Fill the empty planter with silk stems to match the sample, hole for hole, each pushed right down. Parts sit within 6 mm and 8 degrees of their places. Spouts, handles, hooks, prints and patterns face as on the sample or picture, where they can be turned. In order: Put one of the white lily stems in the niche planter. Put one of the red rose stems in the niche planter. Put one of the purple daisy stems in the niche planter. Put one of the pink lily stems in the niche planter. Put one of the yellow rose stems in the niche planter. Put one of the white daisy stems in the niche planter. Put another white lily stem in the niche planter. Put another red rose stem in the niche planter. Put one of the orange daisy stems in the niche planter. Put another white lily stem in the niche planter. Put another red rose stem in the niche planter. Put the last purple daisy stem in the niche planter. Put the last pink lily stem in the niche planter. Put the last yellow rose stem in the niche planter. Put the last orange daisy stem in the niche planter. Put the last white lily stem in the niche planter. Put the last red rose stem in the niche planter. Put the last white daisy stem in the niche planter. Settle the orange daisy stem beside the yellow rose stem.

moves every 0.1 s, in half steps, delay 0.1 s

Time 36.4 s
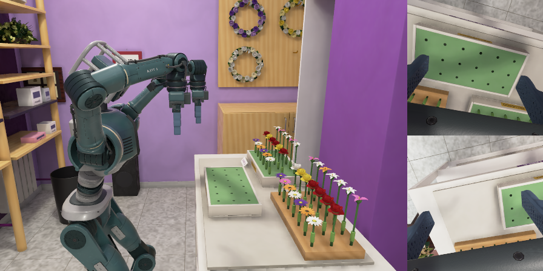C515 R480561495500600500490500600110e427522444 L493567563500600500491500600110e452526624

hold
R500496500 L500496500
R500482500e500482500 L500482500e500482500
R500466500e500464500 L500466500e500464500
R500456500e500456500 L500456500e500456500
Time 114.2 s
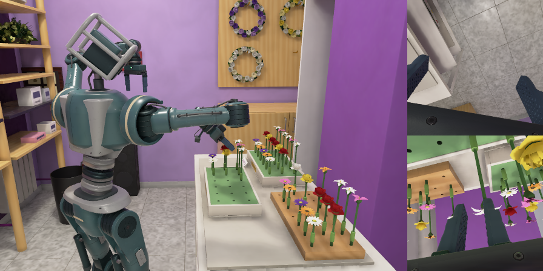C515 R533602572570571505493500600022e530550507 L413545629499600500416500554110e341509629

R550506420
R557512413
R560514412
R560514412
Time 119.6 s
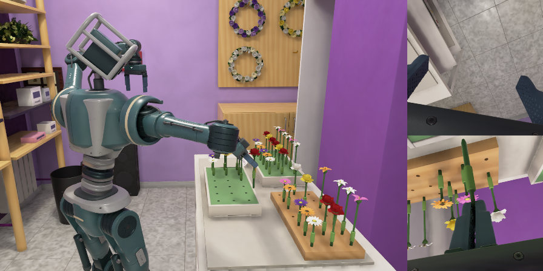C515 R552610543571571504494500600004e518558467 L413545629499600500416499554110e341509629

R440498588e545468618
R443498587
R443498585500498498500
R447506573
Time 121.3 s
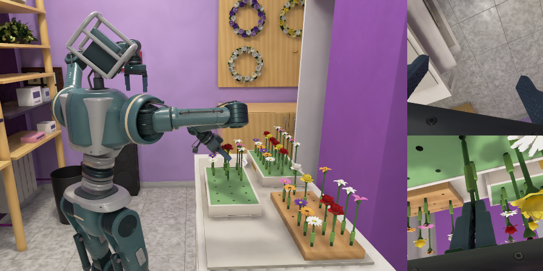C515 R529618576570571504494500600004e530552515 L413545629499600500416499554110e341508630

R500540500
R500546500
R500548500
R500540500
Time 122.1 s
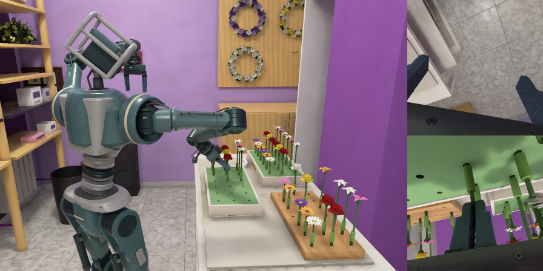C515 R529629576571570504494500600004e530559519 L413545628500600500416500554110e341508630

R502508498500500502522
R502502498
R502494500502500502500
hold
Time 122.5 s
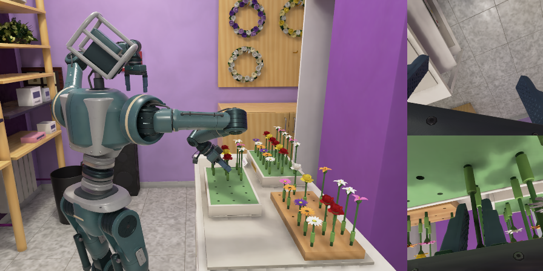C515 R530629576571570504494501600022e530559519 L413545629499600500416499554110e341508630

hold
R500498502
R494492501e501490504
R484484499
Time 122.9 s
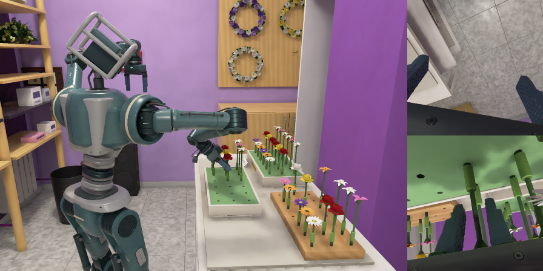C515 R529628576570571504494500600026e530558518 L413545629499600500416499554110e341508630

R468468498
R456454496
R451446493
R456442487
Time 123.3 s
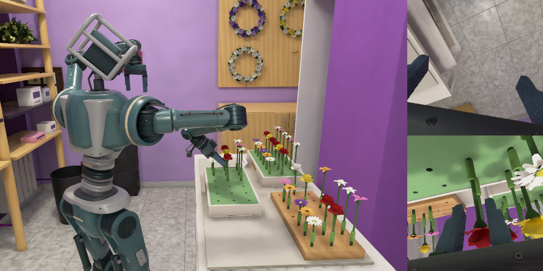C515 R521620575570571505494500600026e529556520 L413545629499600500416499554110e341509629

R478444475e503474482
R510454459e506476446
R543472443500500502500e504488405
R566490433499500504500e498504371
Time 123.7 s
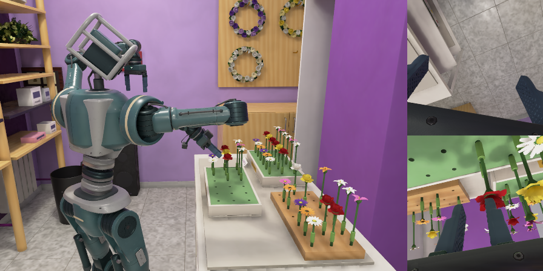C515 R519609569570571505493500600026e530551515 L413545629499600500416500554110e341509629

R575506427499500506500e487514357
R577518425499500506500e472528360
R577524425499502506500
R577526425499502506500
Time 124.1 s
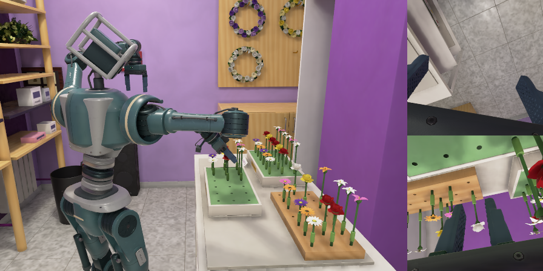C515 R536611552567574504493500600026e527554485 L413545629499600500416499554110e341508630

R577526425499500506500
R577526425499500506500e442528411
R577526425499500506500
R577526429
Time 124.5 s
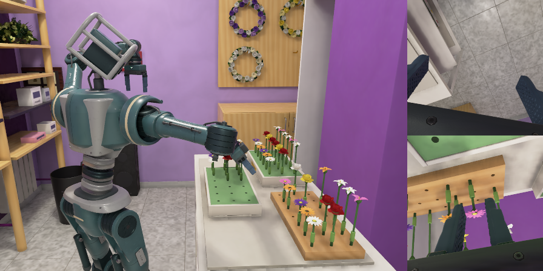C515 R553617536563577504494500600026e515560462 L413545629500600500416500554110e341509629

R574528433499500504500
R572532442
R565540457
R558546474500500500500
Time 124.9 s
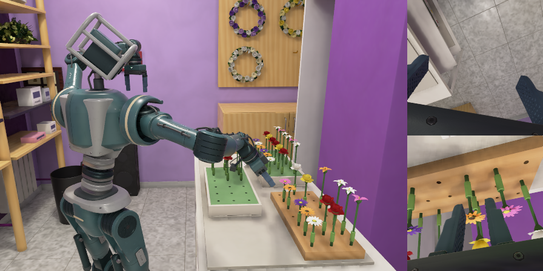C515 R570623522562579504494500600026e507562454 L413545629500600500416500554110e341509629

R551552489
R547556499
R542554504
R534544504
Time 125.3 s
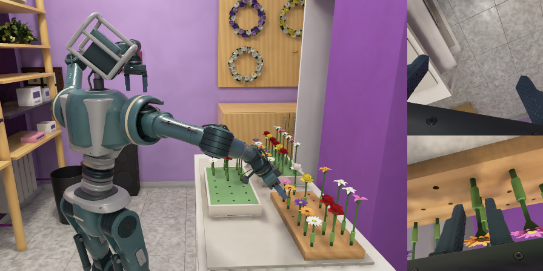C515 R581635520562579504494500600026e512561458 L413545629499600500416499554110e341509629

R522530502
R514518501
hold
R500502500
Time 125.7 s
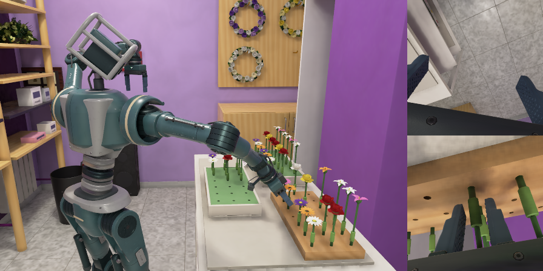C515 R586641520562579504494500600026e517560464 L413545629499600500416499554110e341509629

hold
R500500500
R500500500500500500474
hold
R500500500
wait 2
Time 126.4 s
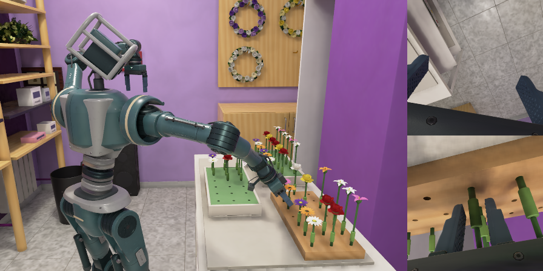C515 R586641520562579504494500600026e517560465 L413545629499600500416499554110e341509629

hold
hold
hold
R500498500
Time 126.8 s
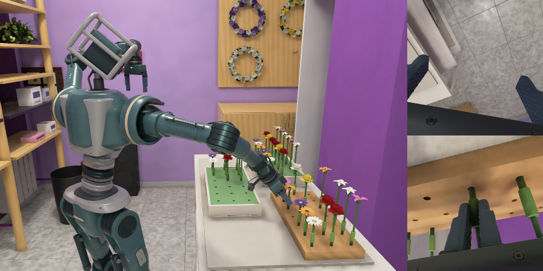C515 R586641520562579504494500600010e517560465 L413545629499600500416499554110e341509629

R500490500
R500478500
R498460500
R498442502
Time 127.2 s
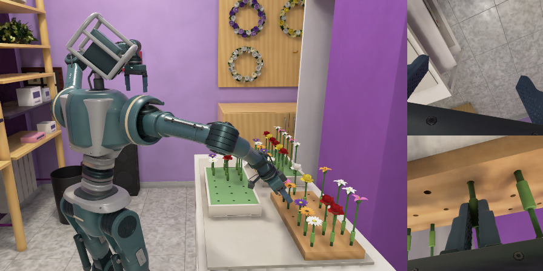C515 R585638520562579504494500600010e516560463 L413545629499600500416499554110e341509629

R486434508
R470438517
R447456531
R429474543
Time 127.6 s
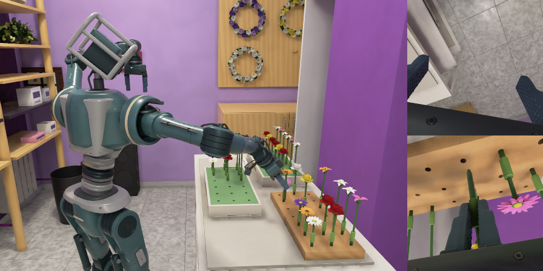C515 R580624523562579504494500600010e512560458 L413545629499600500416499554110e341509629

R417488551
R410494556
R406498555
R406500555
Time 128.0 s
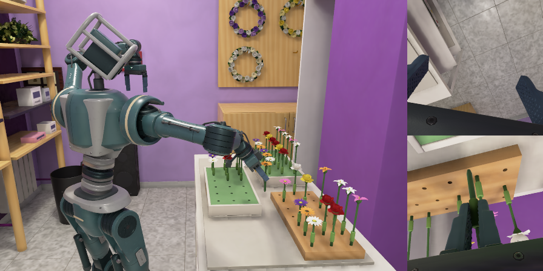C515 R561622535562578504494500600010e514559461 L413545629499600500416499554110e341509629

R406500555
R406500557
R408498558
R408498558
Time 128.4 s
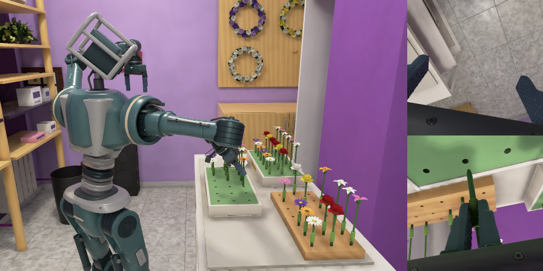C515 R540621547562579503494500600010e522558472 L413545629499600500416499554110e341509629

R411500558e538496609
R417500564e529494624
R429500572e520494628
R443504577502500500500
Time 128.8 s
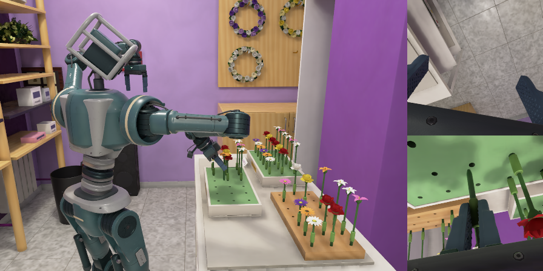C515 R521621561561579503494500600010e529557497 L413545629499600500416499554110e341509629

R461508568
R476514552
R488514532
R495512513500498500500
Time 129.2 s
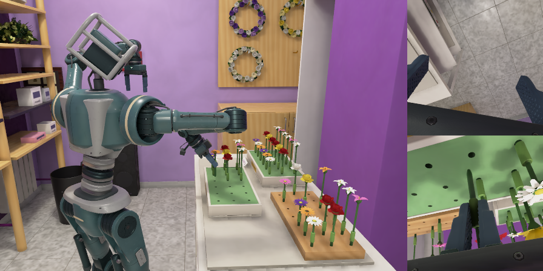C515 R514623574561579503494500600010e530559519 L413545629499600500416499554110e341509629

R499508504
hold
hold
hold
R500508500
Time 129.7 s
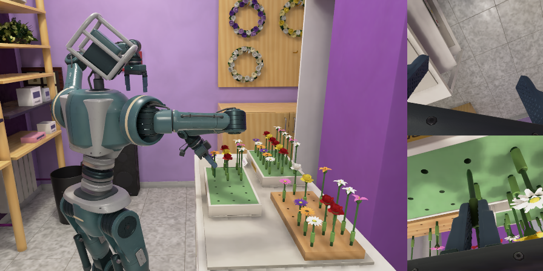C515 R513625575561579504493500600010e529560521 L413545629499600500416499554110e341509629

R502516500
R502522500
R500526500
R498534500
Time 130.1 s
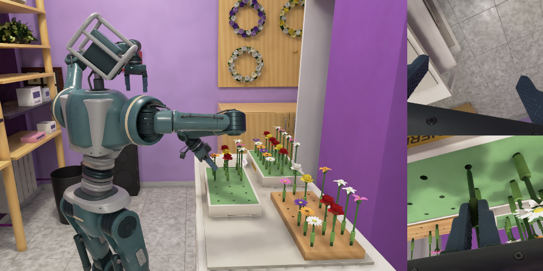C515 R514629575561579504494500600010e529561522 L413545629499600500416499554110e341509629

R500542500e496516511
R500546500e496516511
R500546500e496518509
R500540500
